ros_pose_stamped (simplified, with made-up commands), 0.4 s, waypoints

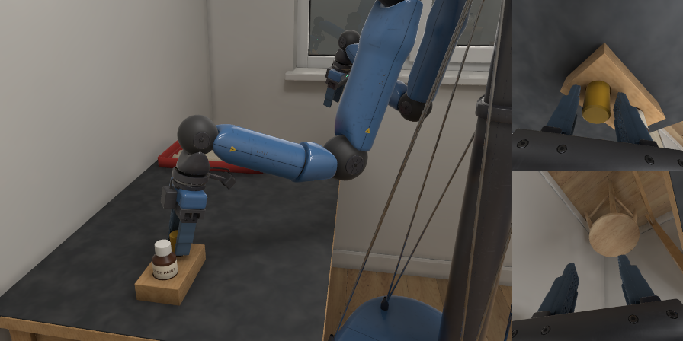R 477 -336 137, 29 -8 -95, 1 100 -8, 54. L 351 587 59, 13 21 -97, -86 51 -1, 46. Base. Camera -223 1117 531, 54 -75 -39, -82 -58 -2
right_pose: {position: {x: 0.4772, y: -0.3355, z: 0.1367}, orientation: {x: -0.001, y: 0.989, z: -0.042, w: 0.144}}
right_gripper: {position: 0.0540}
left_pose: {position: {x: 0.3514, y: 0.5874, z: 0.0590}, orientation: {x: -0.491, y: 0.863, z: 0.057, w: 0.108}}
left_gripper: {position: 0.0462}
base: {forward: 0.0000, left: 0.0000, turn_left: 0.000}

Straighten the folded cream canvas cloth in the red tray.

right_pose: {position: {x: 0.4771, y: -0.3358, z: 0.1367}, orientation: {x: -0.001, y: 0.989, z: -0.042, w: 0.144}}
left_pose: {position: {x: 0.3471, y: 0.5789, z: 0.1615}, orientation: {x: -0.487, y: 0.856, z: 0.080, w: 0.154}}
